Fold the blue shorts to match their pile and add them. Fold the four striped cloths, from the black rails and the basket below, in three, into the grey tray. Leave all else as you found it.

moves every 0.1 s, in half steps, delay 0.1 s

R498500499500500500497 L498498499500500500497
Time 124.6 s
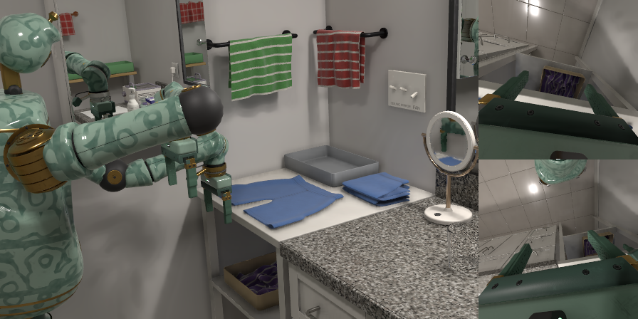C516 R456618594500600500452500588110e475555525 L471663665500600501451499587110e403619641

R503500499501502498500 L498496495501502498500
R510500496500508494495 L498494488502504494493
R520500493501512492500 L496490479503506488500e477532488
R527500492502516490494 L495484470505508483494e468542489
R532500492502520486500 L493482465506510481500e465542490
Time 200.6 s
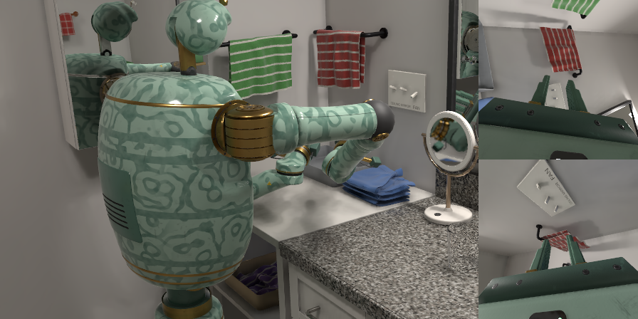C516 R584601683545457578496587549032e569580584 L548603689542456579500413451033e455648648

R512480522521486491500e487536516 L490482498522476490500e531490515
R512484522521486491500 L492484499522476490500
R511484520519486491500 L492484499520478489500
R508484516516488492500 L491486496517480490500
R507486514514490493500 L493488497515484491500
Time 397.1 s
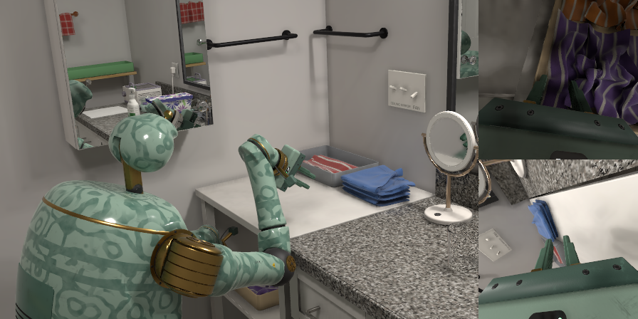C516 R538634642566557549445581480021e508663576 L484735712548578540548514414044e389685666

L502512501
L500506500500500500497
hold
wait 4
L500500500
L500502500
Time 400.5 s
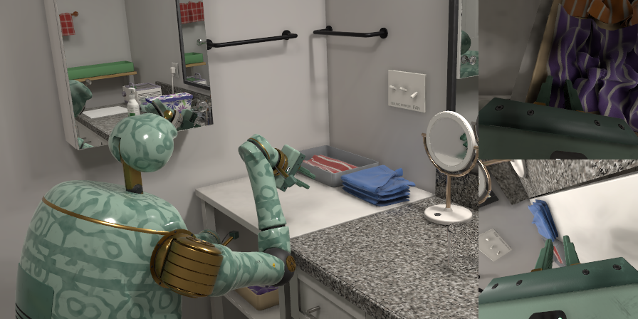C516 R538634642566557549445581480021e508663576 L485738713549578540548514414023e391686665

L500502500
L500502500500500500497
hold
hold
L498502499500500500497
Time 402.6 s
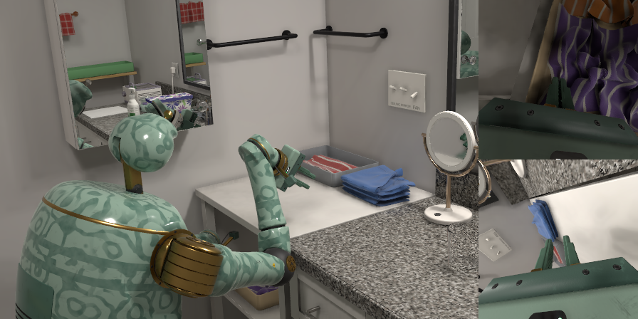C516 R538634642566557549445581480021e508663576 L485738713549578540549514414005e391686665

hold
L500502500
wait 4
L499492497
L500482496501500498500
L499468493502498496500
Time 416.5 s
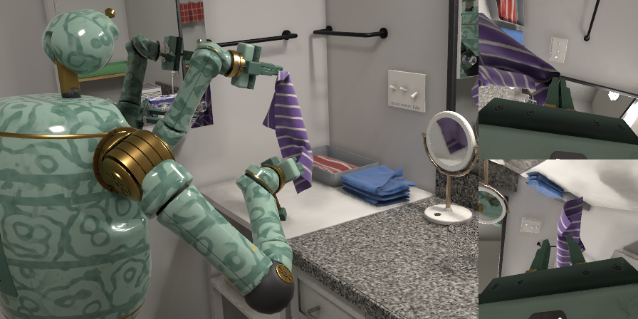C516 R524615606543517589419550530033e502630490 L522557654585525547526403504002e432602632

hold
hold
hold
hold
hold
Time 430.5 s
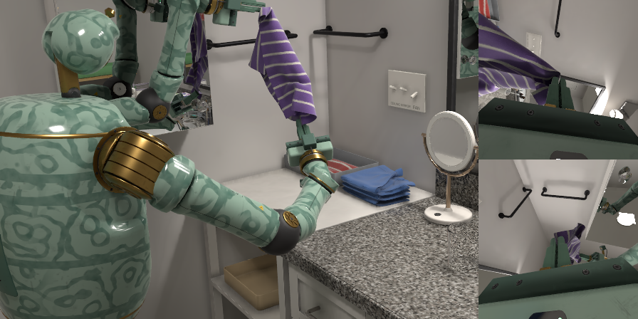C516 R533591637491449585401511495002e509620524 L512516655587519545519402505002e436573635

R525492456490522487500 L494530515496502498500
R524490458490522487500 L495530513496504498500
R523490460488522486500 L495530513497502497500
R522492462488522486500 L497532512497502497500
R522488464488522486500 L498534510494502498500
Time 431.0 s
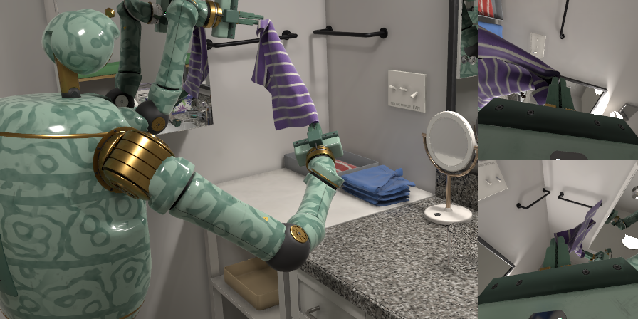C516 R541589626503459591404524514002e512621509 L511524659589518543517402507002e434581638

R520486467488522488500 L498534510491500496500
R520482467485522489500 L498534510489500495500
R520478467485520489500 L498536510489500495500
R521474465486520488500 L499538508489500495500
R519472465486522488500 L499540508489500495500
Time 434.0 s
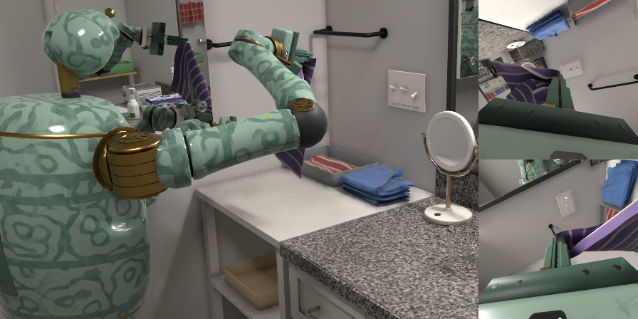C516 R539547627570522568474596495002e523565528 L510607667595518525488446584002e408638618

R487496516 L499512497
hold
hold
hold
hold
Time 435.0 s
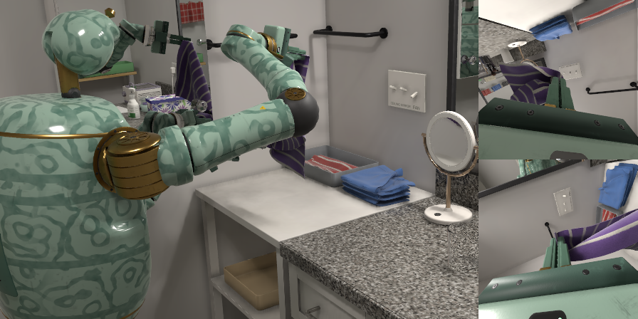C516 R536547632570524567476597490002e521561533 L510610667595518525487451586002e407639617

hold
L499500497498502499524
L500498496498502499526
L496498494496502498500
L492496492495502496500
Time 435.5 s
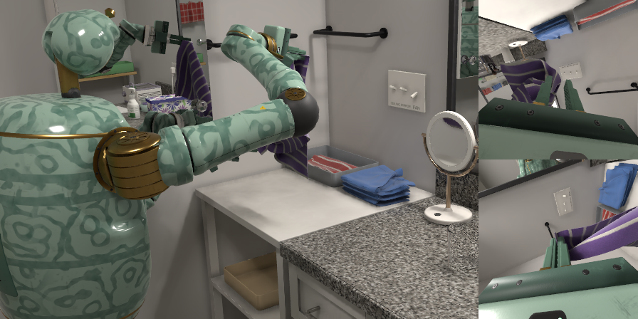C516 R536547632570524567476597490002e521561533 L510610666596518524488452587028e406639617

L486496492493502495500
L480494490493502495503
L474492489493502495500
L470492488493502497500
L474494489494502498500e489510491
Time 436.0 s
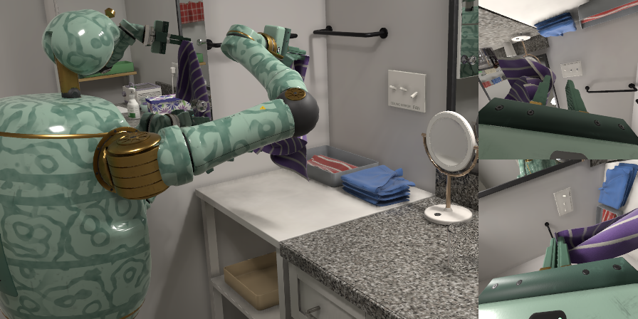C516 R536547632570524567476597490002e521561533 L505609664597515521487457589031e403641615

L480494492e493506491
hold
hold
hold
hold
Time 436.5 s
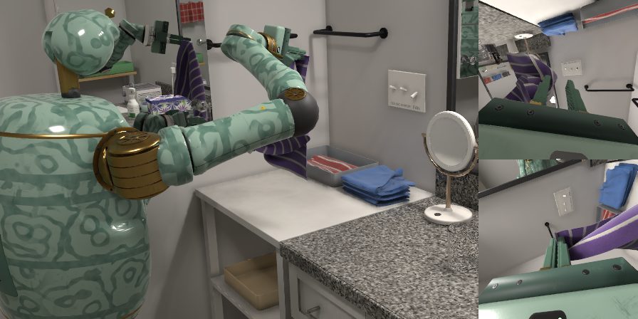C516 R536547632570524567476597490002e521561533 L501608662597515520488460591031e401642614

hold
hold
hold
hold
hold
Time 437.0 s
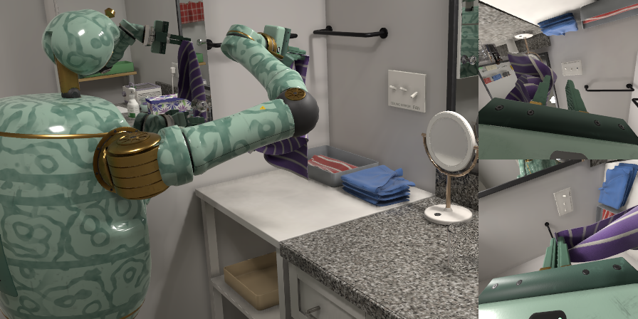C516 R536547632570524567476597490002e521561533 L501608662597515520488460591031e401642614

hold
hold
hold
hold
hold
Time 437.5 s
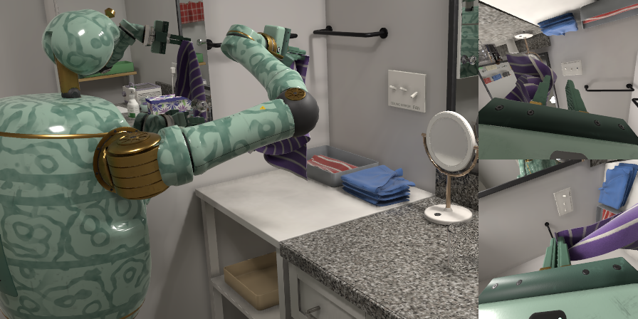C516 R536547632570524567476597490002e521561533 L501608662597515520488460591031e401642614

hold
hold
hold
hold
hold
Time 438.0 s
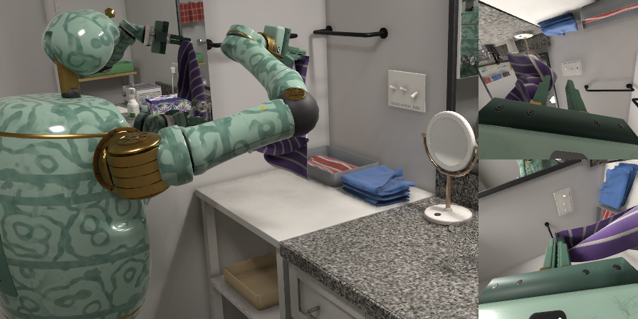C516 R536547632570524567476597490002e521561533 L501608662597515520488460591031e401642614

hold
hold
hold
hold
hold
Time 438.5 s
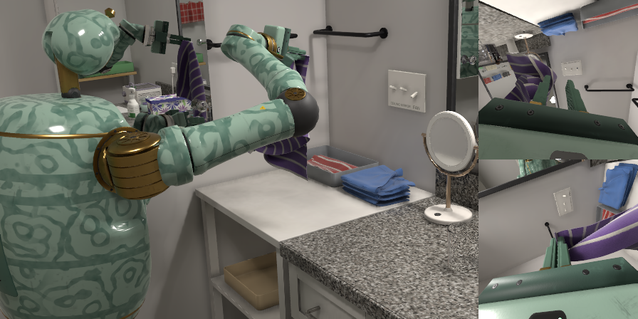C516 R536547632570524567476597490002e521561533 L501608662597515520488460591031e401642614

hold
L499502497497502503500
L499508493495502507503
L498512490495504513500
L498514488493504517504
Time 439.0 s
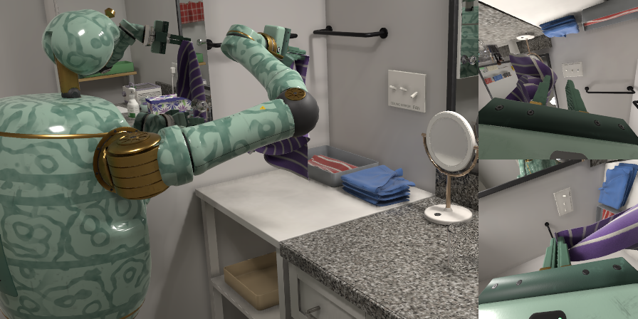C516 R536547632570524567476597490002e521561533 L501609661597517519489461591031e402642614

L497516486492504518500
L495516481492504520505
L492514477490506518500
L492514477489506515500
L488512476490504509500
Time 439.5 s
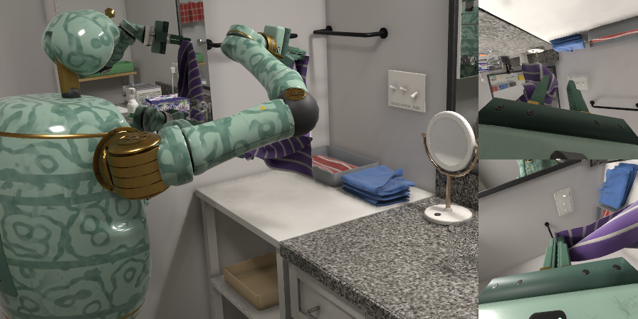C516 R536547632570524567476597490002e521561533 L500614657593534512499467595036e404641616

L486510472491502505500
L484508472492502503500e496508479
L484506472490502502500
L485504474493502501500
L489502480496502500500
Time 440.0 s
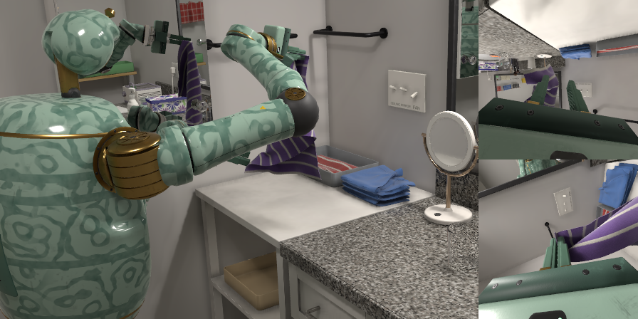C516 R536547632570524567476597490002e521561533 L496617650591540507503476597036e403642612

L494502489497502501500
hold
hold
hold
hold
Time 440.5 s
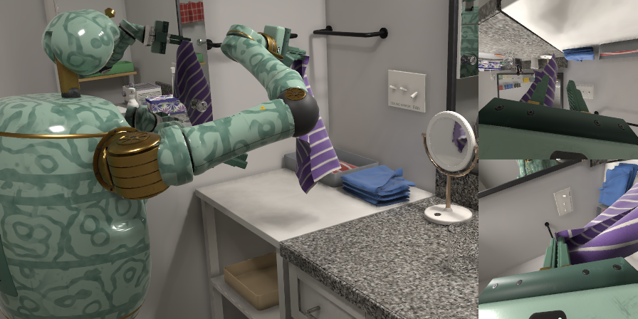C516 R536547632570524567476597490002e521561533 L495617647591541505504478597036e402643611

hold
hold
hold
hold
hold
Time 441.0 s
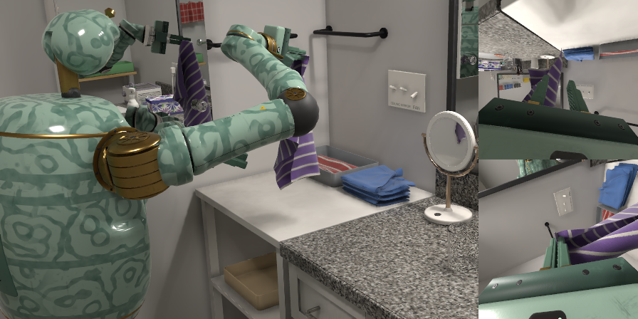C516 R536547632570524567476597490002e521561533 L495617647591541505505478597036e402643611

hold
hold
hold
hold
hold
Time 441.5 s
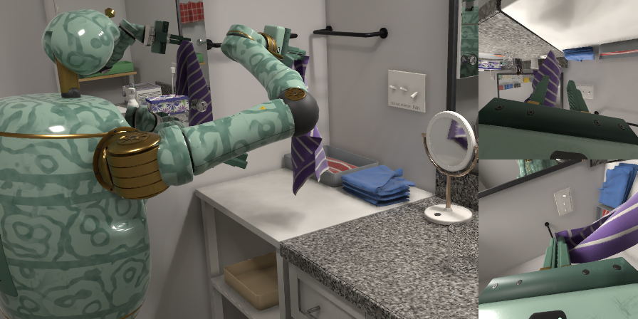C516 R536547632570524567476597490002e521561533 L495617647591541505505478597036e402643611

hold
hold
hold
hold
hold
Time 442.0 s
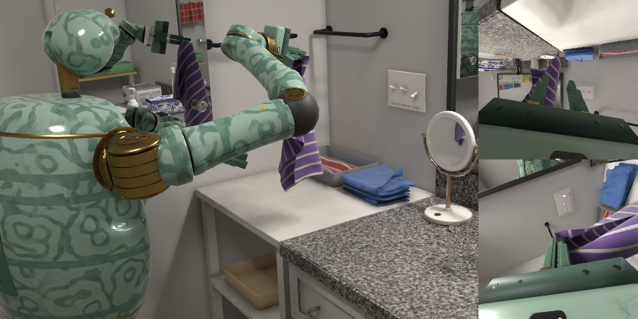C516 R536547632570524567476597490002e521561533 L495617647591541505505478597036e402643611

hold
hold
hold
hold
hold
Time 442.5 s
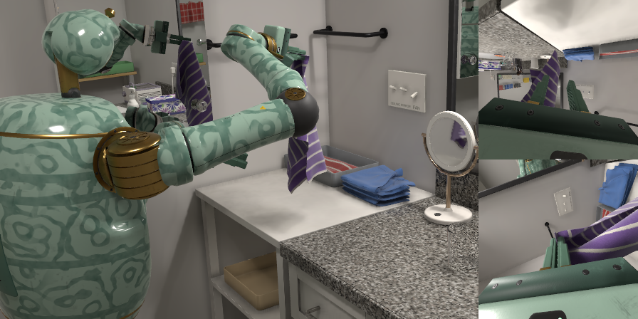C516 R536547632570524567476597490002e521561533 L495617647591541505505478597036e402643611

hold
hold
hold
hold
hold
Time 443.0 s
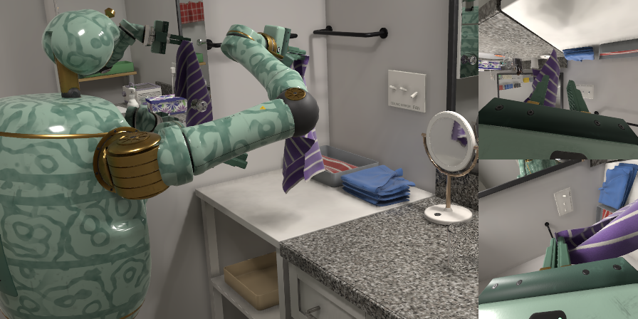C516 R536547632570524567476597490002e521561533 L495617647591541505505478597036e402643611

hold
hold
hold
hold
hold
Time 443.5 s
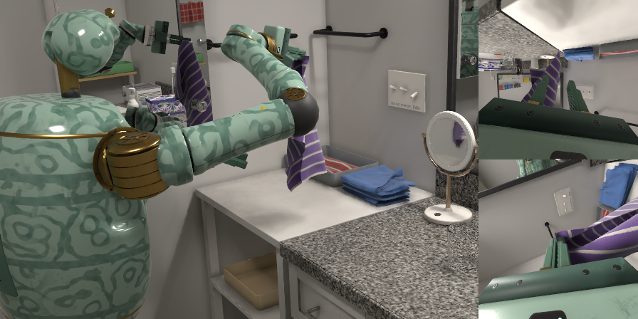C516 R536547632570524567476597490002e521561533 L495617647591541505505478597036e402643611

hold
hold
hold
hold
hold
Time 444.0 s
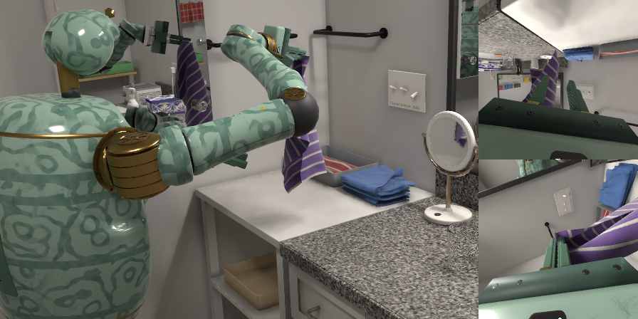C516 R536547632570524567476597490002e521561533 L495617647591541505505478597036e402643611

hold
hold
hold
hold
hold
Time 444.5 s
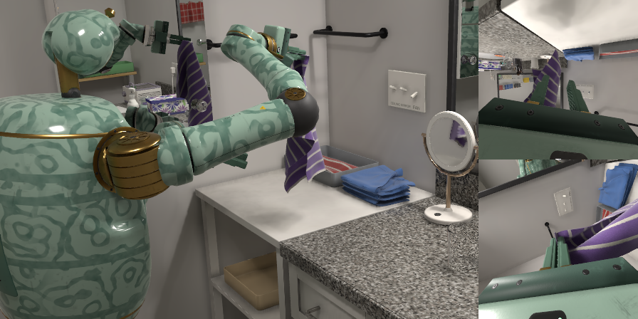C516 R536547632570524567476597490002e521561533 L495617647591541505505478597036e402643611

hold
hold
hold
hold
hold
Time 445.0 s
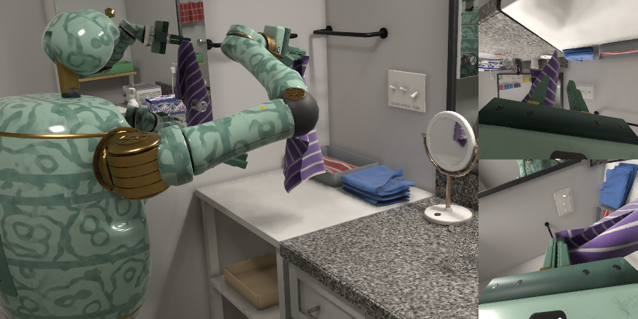C516 R536547632570524567476597490002e521561533 L495617647591541505505478597036e402643611

hold
hold
hold
hold
hold
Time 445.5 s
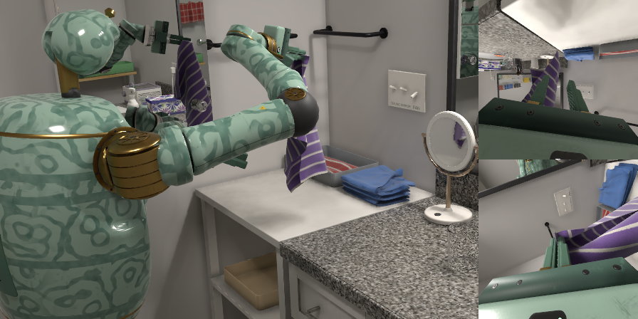C516 R536547632570524567476597490002e521561533 L495617647591541505505478597036e402643611

hold
hold
hold
hold
hold
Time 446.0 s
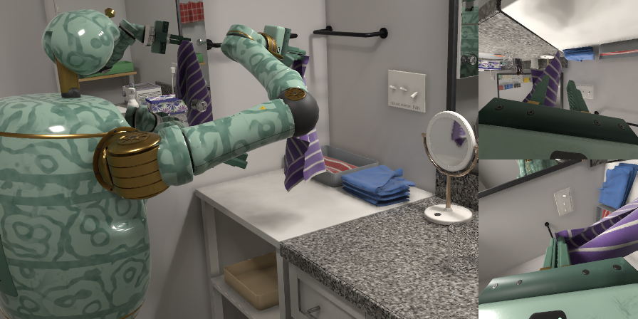C516 R536547632570524567476597490002e521561533 L495617647591541505505478597036e402643611

hold
hold
hold
hold
hold
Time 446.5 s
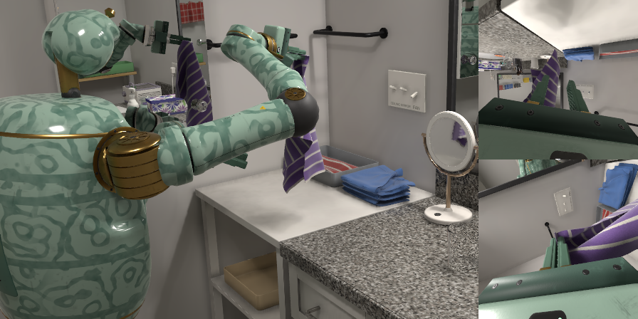C516 R536547632570524567476597490002e521561533 L495617647591541505505478597036e402643611

R499498502498496499500 L498496499498500499500
R498498506498494499500 L499490497497502497500
R496498509500490500500 L500484496498504495500
R495500511500486500500 L500482496496504494500
R495500511500484500500 L502480494496504494500
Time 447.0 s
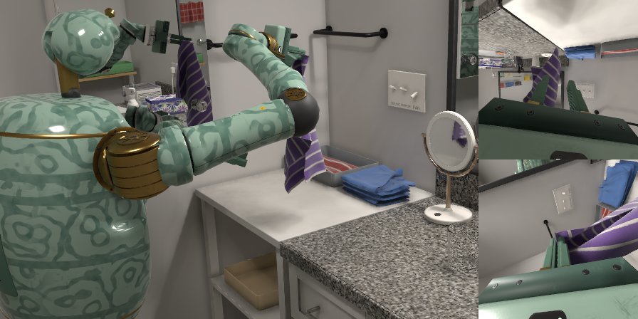C516 R536547633567525570477597488002e521561532 L495615647592539503506479598036e402643612

R495498511500482500500 L502478494496504494500
R495498513501482498500 L500478494494504493500
R494498515501482498500 L500478494494504493500
R495498513500482500500 L500478494495504491500e508498497
R495498511502482501500 L500478494495504491500
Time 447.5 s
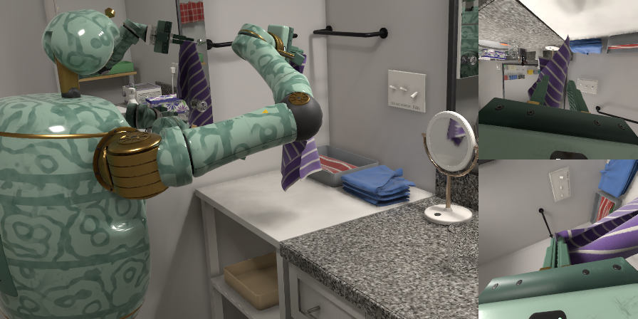C516 R535547637555524580479597485002e522563530 L496610645594534498508484598036e403642613

R495498511502482501500 L500478494494504493500
R495498513500482500500 L502478494494504493500
R495500513500482500500 L500478494496504494500
R495500513500482500500 L500478494497504492500
R495498513500482500500 L500478494495504491500
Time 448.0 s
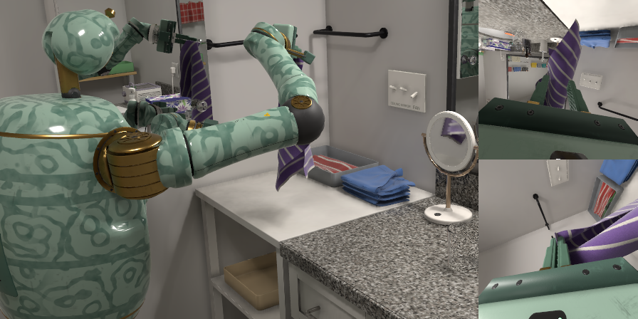C516 R534547641541525588481597482002e523565529 L496604644596527493511488599036e405641614

R493498512501482498500 L500478494494504493500
R494498510501484498500 L500478494494504493500
R495498511500484500500 L500478494494504493500e509494499
R495498513500482500500 L500478494494504493500e510494498
R493498512500482500500 L500476494495506491500e508496501
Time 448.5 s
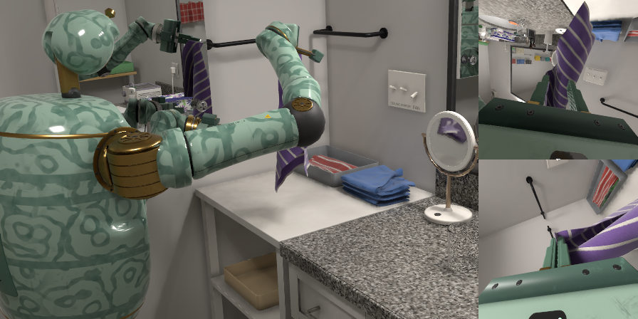C516 R533547645526524593485597479002e523565529 L496598642597520488514492599036e406640614

R494500510500482500500 L500478496497504492500
R495500511500482500500 L500478496496504494500
R495498511500484500500 L500476494494504493500
R495498511500484500500 L500478494494504493497
R495498511500482500500 L500478494495504491500
